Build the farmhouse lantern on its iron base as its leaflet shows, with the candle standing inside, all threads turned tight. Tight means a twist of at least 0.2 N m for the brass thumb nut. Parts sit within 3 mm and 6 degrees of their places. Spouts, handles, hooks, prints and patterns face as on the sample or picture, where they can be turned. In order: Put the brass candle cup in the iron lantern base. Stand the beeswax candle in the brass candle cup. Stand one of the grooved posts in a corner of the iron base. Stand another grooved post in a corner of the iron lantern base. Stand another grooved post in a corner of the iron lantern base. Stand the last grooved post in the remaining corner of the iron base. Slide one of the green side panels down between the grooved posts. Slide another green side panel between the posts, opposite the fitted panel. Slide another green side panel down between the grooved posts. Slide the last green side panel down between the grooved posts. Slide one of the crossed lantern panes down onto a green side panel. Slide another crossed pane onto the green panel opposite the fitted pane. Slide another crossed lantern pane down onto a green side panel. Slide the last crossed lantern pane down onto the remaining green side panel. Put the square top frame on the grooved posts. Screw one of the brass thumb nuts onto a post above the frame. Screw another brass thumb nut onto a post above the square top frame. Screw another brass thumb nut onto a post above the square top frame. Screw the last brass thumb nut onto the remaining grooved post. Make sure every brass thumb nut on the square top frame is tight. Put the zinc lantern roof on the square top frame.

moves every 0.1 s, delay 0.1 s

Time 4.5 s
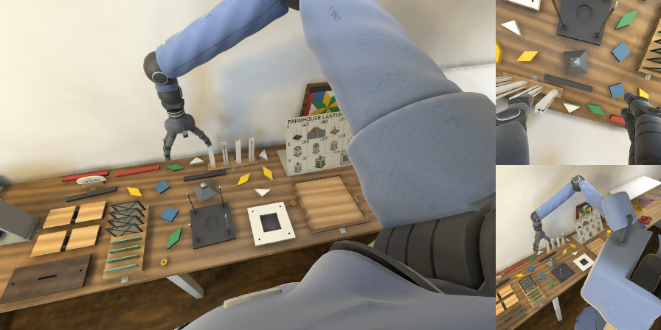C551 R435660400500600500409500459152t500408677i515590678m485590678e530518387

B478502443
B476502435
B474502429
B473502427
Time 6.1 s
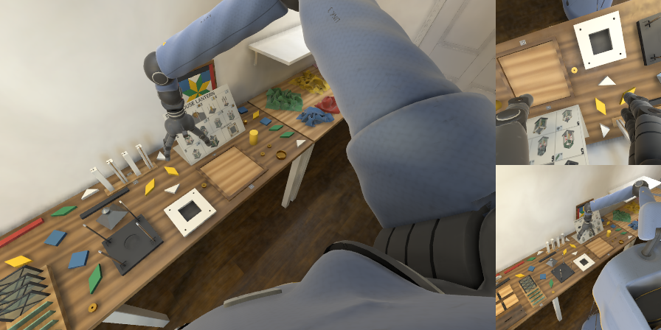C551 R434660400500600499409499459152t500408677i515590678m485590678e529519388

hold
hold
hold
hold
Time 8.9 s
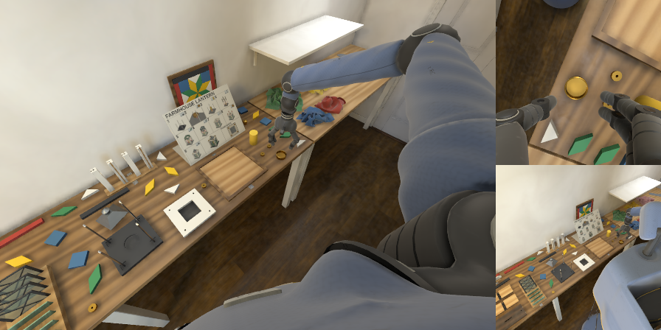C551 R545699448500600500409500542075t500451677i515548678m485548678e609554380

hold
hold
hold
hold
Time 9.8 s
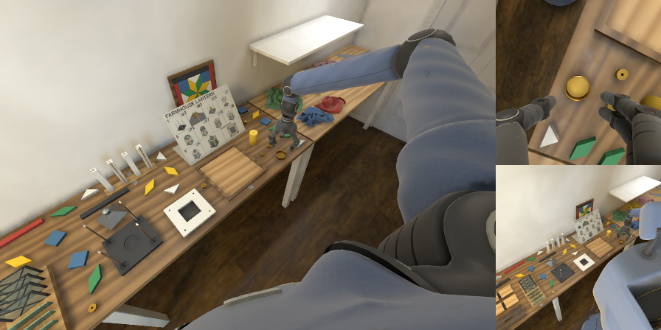C551 R546703448500600500409500542075t500451677i515548678m485548678e609556380

hold
hold
hold
R499505493
R498512489
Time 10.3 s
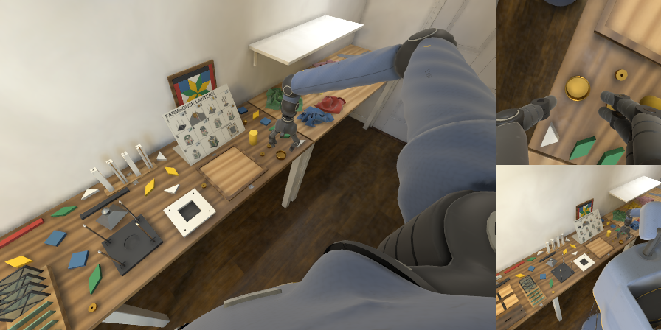C551 R546702448500600500409500542075t500451677i515548678m485548678e609556380

R499517491
R499519495
R500518497
R499513498500500500500
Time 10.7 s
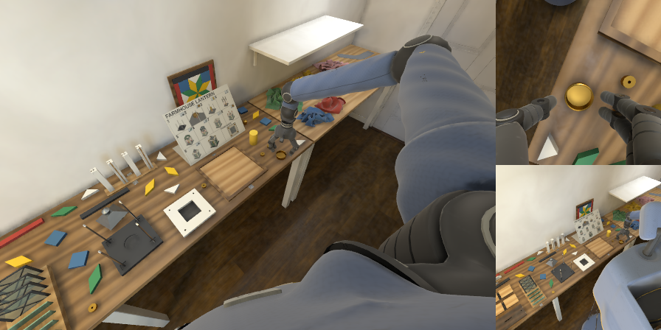C551 R545710445500600500409500542075t500451677i515548678m485548678e609560380

R500506499
R500500499
hold
hold
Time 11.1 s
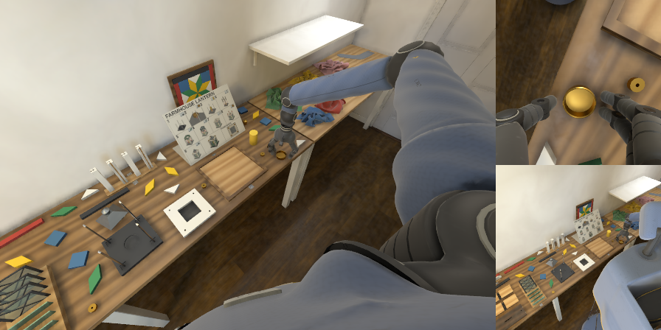C551 R545714444500600500409500542075t500451677i515548678m485548678e607563380

hold
hold
Rt500505500i500495500m500495500
hold
Rt500505500i500495500m500495500
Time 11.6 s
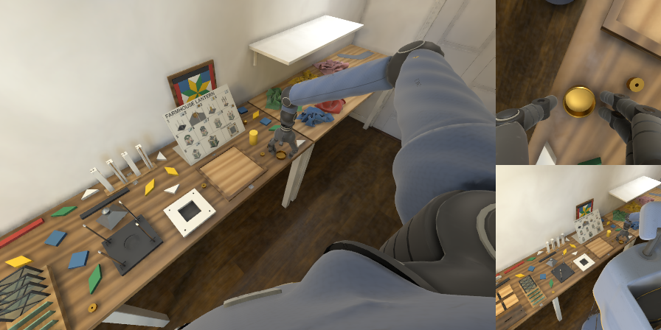C551 R545714444500600500409500542071t500453677i515546678m485546678e607563381

Rt500505500i500495500m500495500
Rt500505500i500495500m500495500
Rt500505500i500495500m500495500
Rt500505500i500495500m500495500
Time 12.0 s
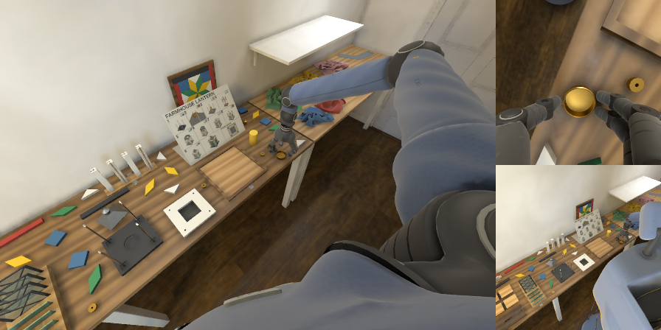C551 R545714444500600500409500542059t500459677i515540678m485540678e607563381

Rt500505500i500495500m500495500
Rt500505500i500495500m500495500
Rt500503499i500498499m500498499
Rt500508498i500495499m500494499
Rt500514496i500491498m500490498
R499492498t500515496i500489498m500489498
R499481498i500489498m500489498e500490501
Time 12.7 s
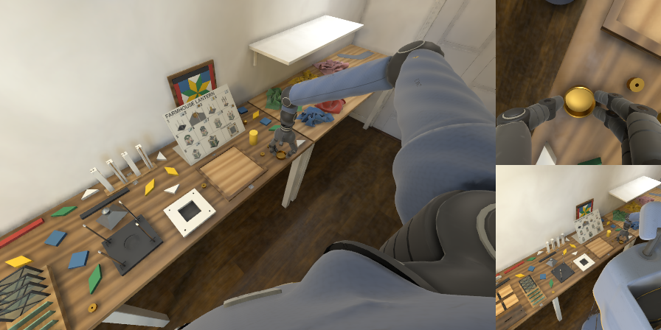C551 R545714444500600500409500542051t500463676i515536678m485536678e607563381

R492471494500499500500
R480465485500496500500
R470466477500493500500
R461468472499491500500
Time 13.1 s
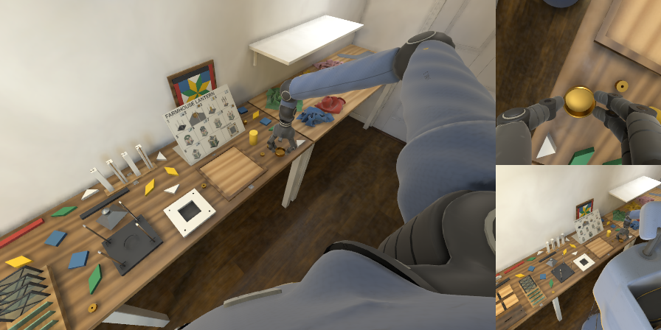C551 R541703441500600500408500540050t500464676i515536678m485536678e610557380

R456472467499490499500e485488508
R453476466500490499500e480487509
R452480465499490500500e479492509
R452482465499490500500e475493510
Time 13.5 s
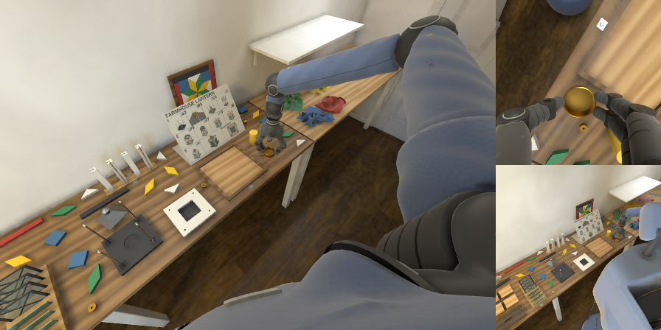C551 R523691428500600501403500526050t500464676i515536678m485536678e605549382

R452484465499490500500e471493511
R451484464499490500500
R452486463499490500500
R452485464500491500500e467496509
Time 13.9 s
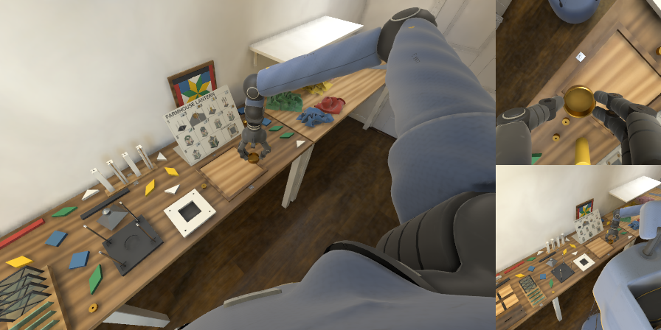C551 R505686415500600500401500513050t500464676i515536678m485536678e593547387

R451484465500491500500e464493510
R451484464499490500500e462494509
R451483464499490501500e459494507
R452487463499490500500e458497506
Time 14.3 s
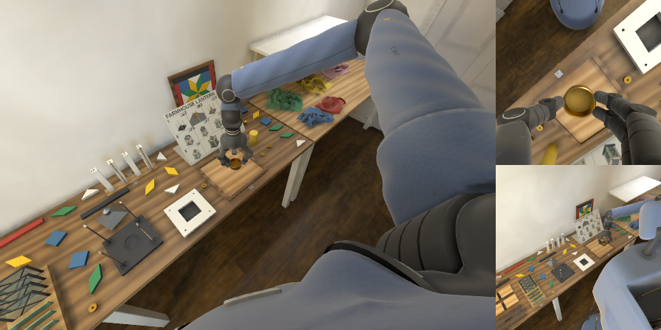C551 R482679398500600500400500496050t500464676i515536678m485536678e577544391

R452483465500490500500e456495505
R452483465500490500500e455494504
R452485464500490500500e453495502
R452486463499490500500e452495500
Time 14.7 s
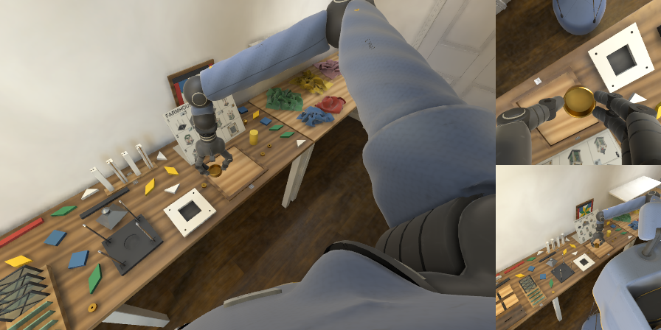C551 R463672384501600500402501482050t500464676i515536678m485536678e557540393

R452485464499490501500e451495497
R451484465500490501500e452495496
R452484464500490500500e450496494
R452485464500491500500e451493492
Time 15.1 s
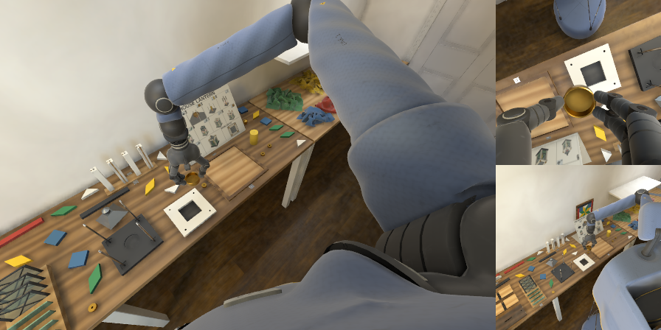C551 R440666367500600500406500466050t500464676i515536678m485536678e535537392

R452486464500491501500e450496489
R452486464500490501500e451495487
R451488464500490500500e448495484
R450491464500490500500e448499482
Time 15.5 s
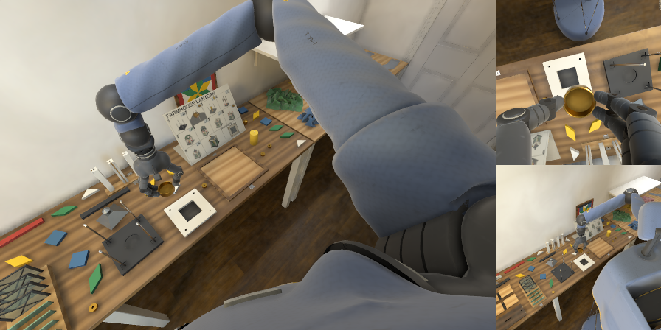C551 R419660351500600500412500452050t500464676i515536678m485536678e512534387

R451494463500490501500e449502480
R451497463500490501500e450503478
R451498463500490501500e450503475
R451500463500490501500e450505472
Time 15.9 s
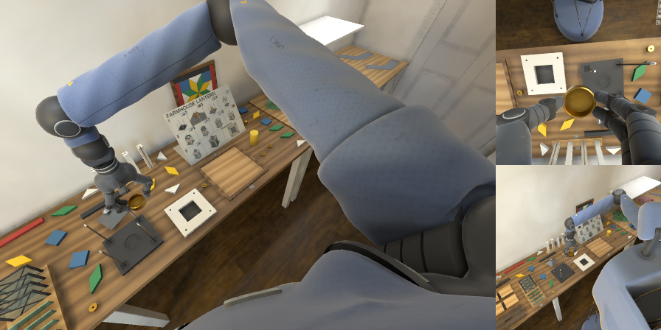C551 R398658335500600500421500439050t500464676i515536678m485536678e489533378

R458510469500491501500e456510474
R472525478500492501500
R486535488500494501500
R496537496
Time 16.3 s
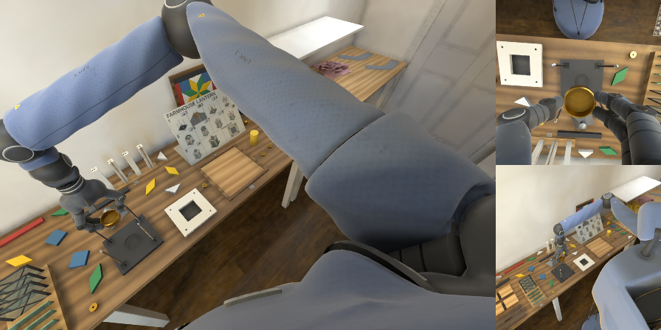C551 R381664323500600500430500429050t500464676i515536678m485536678e470537367

R501535500
R502532499
R502530499e496519499
R501528499
